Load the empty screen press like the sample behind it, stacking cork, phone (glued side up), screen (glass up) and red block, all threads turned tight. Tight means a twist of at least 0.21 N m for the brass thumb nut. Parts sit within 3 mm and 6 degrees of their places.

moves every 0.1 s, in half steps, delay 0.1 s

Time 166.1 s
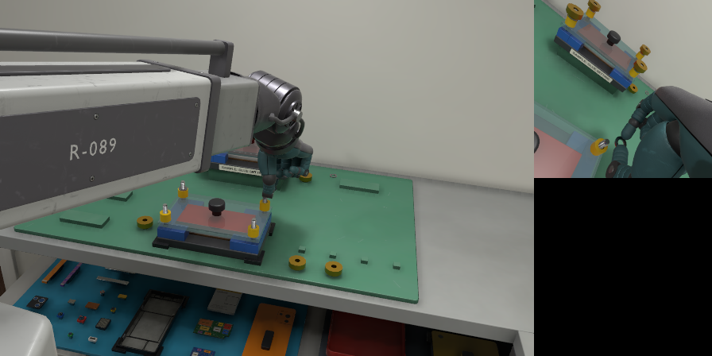C528 R504612446500600500530500595000t518535605i519559604m507532574r492529567l483531559e487557398

hold
hold
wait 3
R502502501
hold
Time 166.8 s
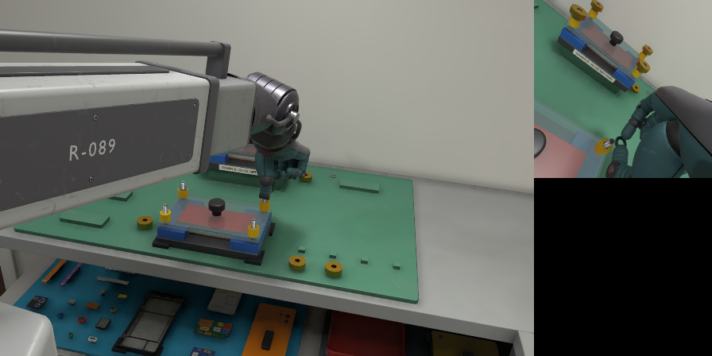C528 R503613446500600500530500596000t518535605i519559604m507532574r492529567l483531559e487557398

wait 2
R497502503
R493504505
R490504505
R490504505
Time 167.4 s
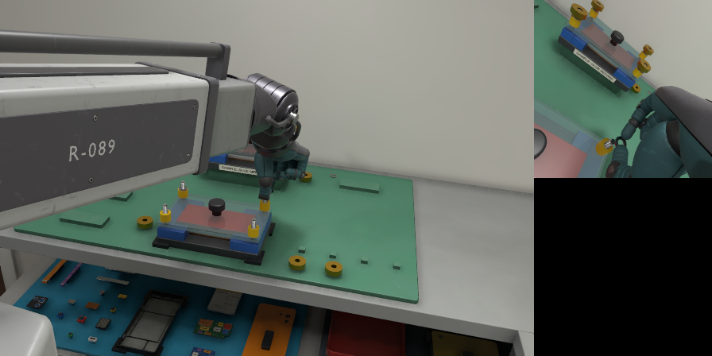C528 R503614447500600500530500596000t518535605i519559604m507532574r492529567l483531559e487558398

R493506505
R497506503
R500506503
R502506501
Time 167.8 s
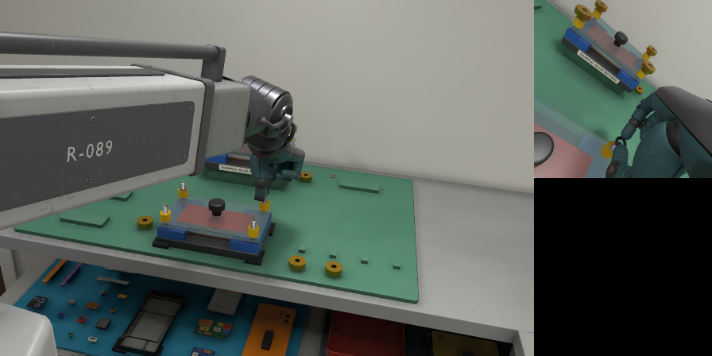C528 R502614447500600500530500596000t518535605i519559604m507532574r492529567l483531559e485558398

R500506500
R500504500
hold
R500502503
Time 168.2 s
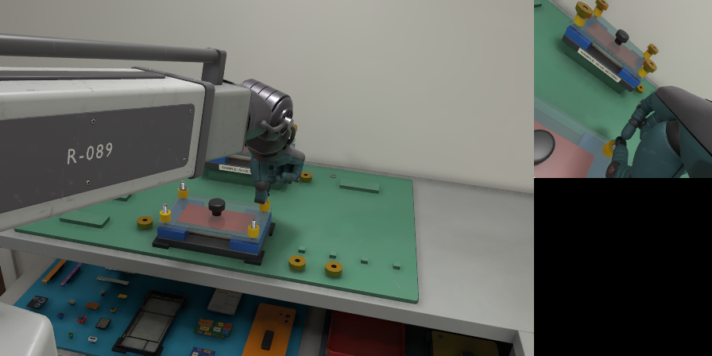C528 R502616447500600500530500596000t518535605i519559604m507532574r492529567l483531559e486559398

hold
hold
R500502500i501495498m500500499r500500498
Rt500501499i500498499r500500499
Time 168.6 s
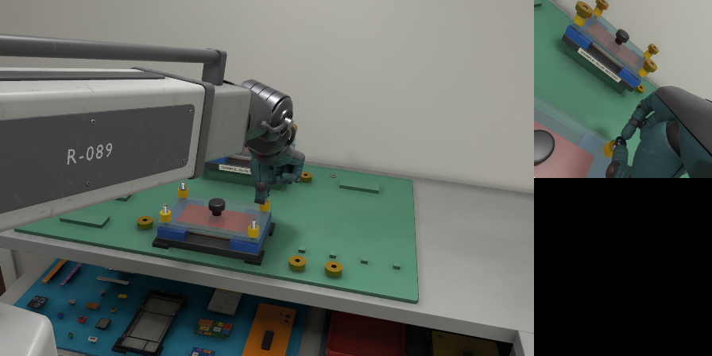C528 R502616447500600500530500596000t518535605i519559604m507532573r492529566l483531559e486559399

Rt500499500i500501500m500500501r500500501l500500501
Rm500500501r500500501l500500501
Rt500498500i500501500r499500500l501500500
R500498503t500497500i499504501m500501505r500500503l500500502
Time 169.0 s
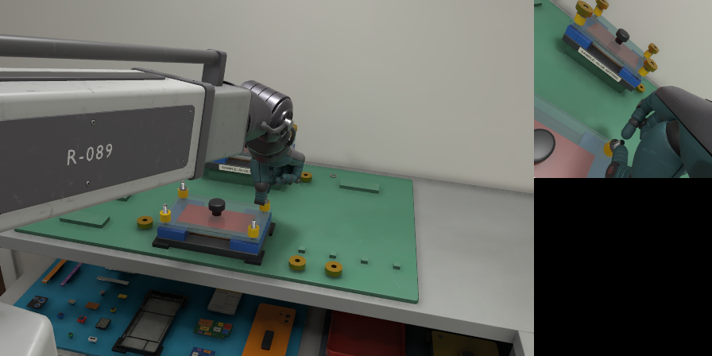C528 R502616447500600500530500596000t518534605i519559604m507532574r492529567l483531559e486560398

R499486502t500494500i499507501m499502508
R499472502t500494500i499508501m499503509r500500503l500501509
R500468500i499505500m500501503r499502507l500501507
R502476501m500501503r499502507l500501507
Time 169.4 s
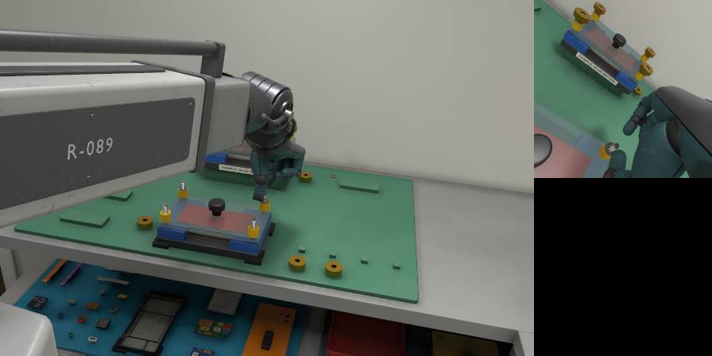C528 R502612447500600500530500596007t518528604i518567606m506535582r492529571l482531565e485557398

R500488503t499500500m500501503r499501503
Rr500501502
Rm500501503l500501502
R500500500
hold
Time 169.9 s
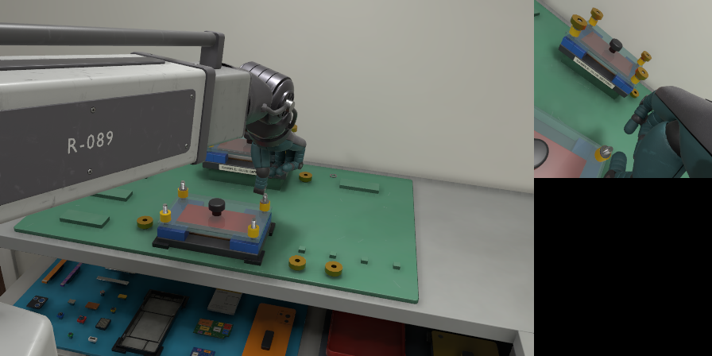C528 R502610447500600500530500596009t517528604i518568605m506536586r492532578l482532570e485554398

hold
B504498500
B514493500
B524488500
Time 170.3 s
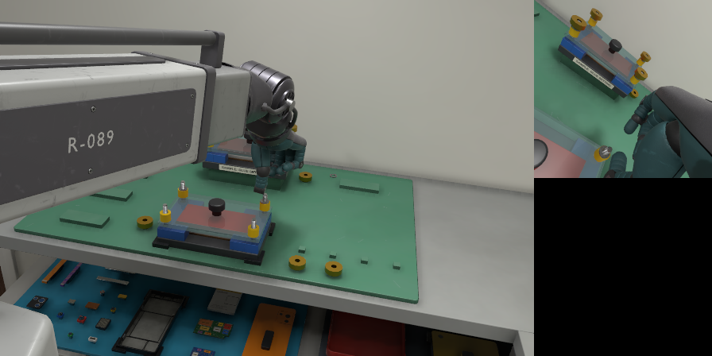C528 R502609448500600500530500596009t517528604i518568605m506536586r492532578l482532570e486554399

B526487499
B518491499
hold
hold
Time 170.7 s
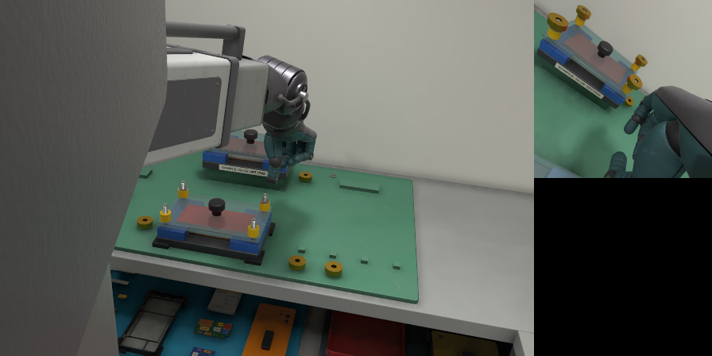C528 R507610458500600499530501595009t517528604i518568605m506536586r492532578l482532570e490554408

hold
hold
hold
hold
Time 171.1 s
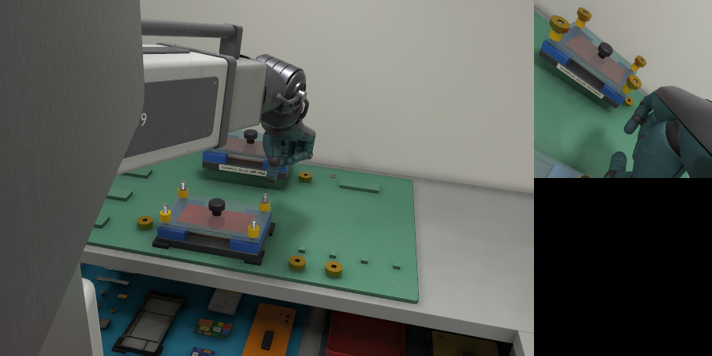C528 R506610457500600500530500595009t517528604i518568605m506536586r492532578l482532570e490554408

hold
hold
R519508527i500499500
R540516555
R557528584
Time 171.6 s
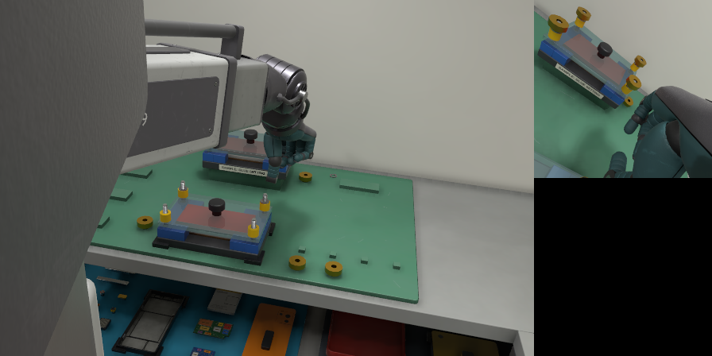C528 R508610459500600500530500595009t517528604i518568605m506536586r492532578l482532570e491555410

R570536600
R576540608
R576538608
R570536602
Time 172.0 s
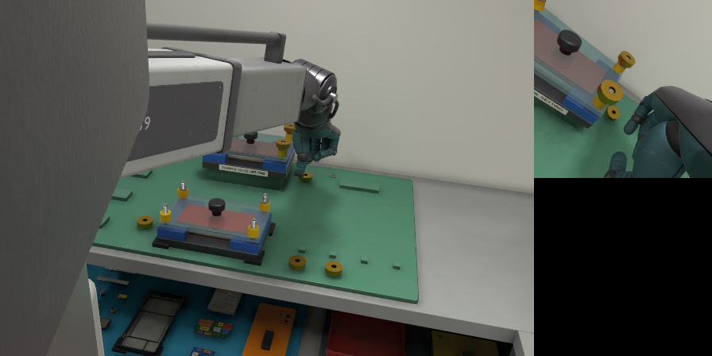C528 R522617478499600499530501595009t517528604i518567605m506536586r492532578l482532570e505561430

R562534590
R551530573
R540524555
R527520536
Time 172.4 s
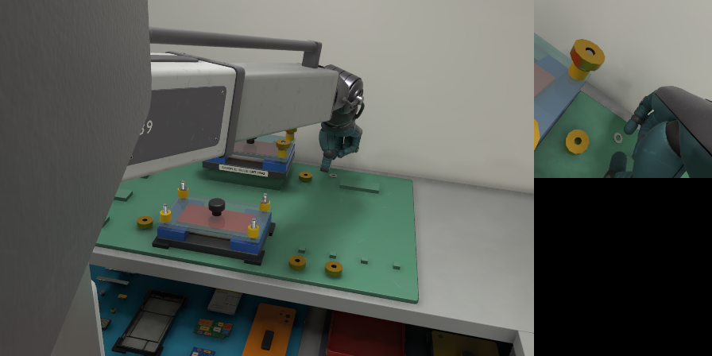C528 R535624497499600499530501596009t517528604i518567605m506536586r492532578l482532570e519568449

R514518520
R505510510
hold
hold
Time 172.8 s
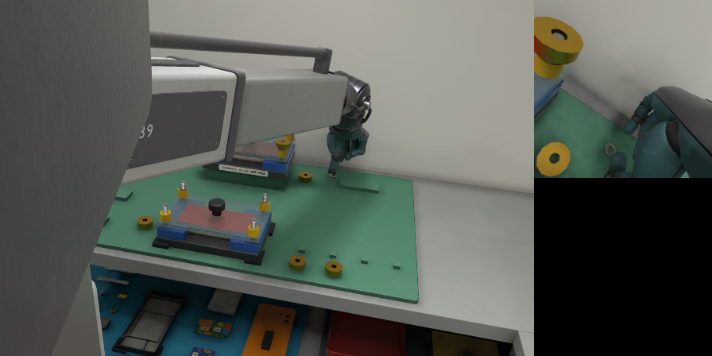C528 R539628503500600500530501595009t517528604i518567605m506536586r492532578l482532570e522572454

hold
hold
R498514499
R497528497
R498528499
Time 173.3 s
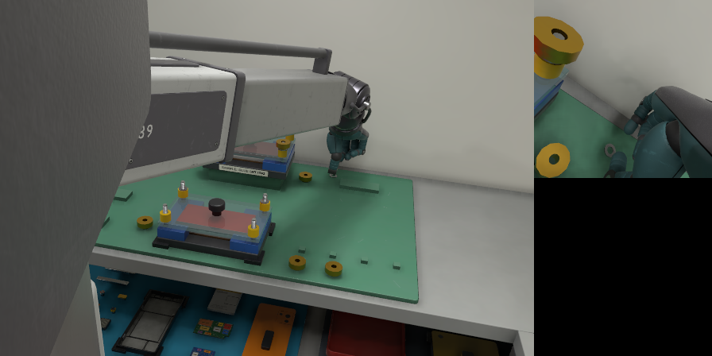C528 R539629503500600500530500595009t517528604i518567605m506536586r492532578l482532570e522572454

R500520500
R500512500
R500506500
R499502502
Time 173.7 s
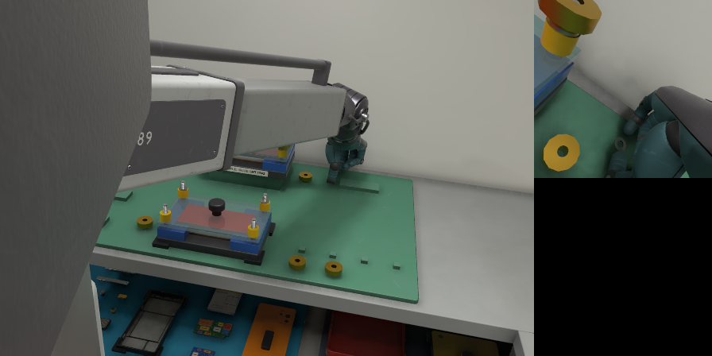C528 R539633502500600500530500595009t517528604i518567605m506536586r492532578l482532570e522576454

hold
hold
hold
R500504500
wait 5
Ri500501501
hold
hold
Rt500503499i500497500
Rt500505500i500496500
hold
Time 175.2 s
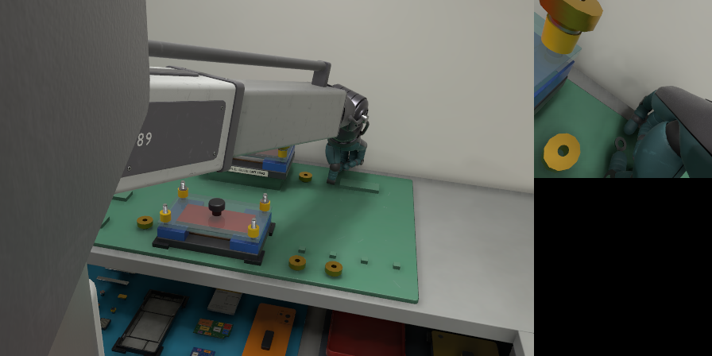C528 R539634502500600500530500595008t517528604i518567605m506536587r492532578l482532570e522577454

Ri500495500
Rt501502500i501495500
Ri501495499
Rt500502500i501495499
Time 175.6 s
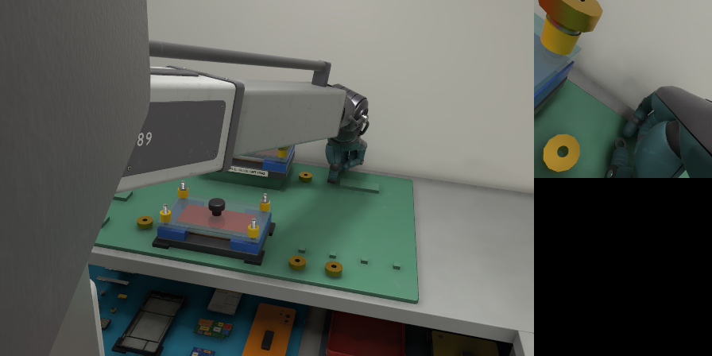C528 R539634502500600500530500595001t517533604i518563605m506536587r492532578l482532570e522577454

Rt500502500i501495499
Rt500503499i501496499
Rt500503500i501496499
Rt500501499i500498499m500500499l501500500
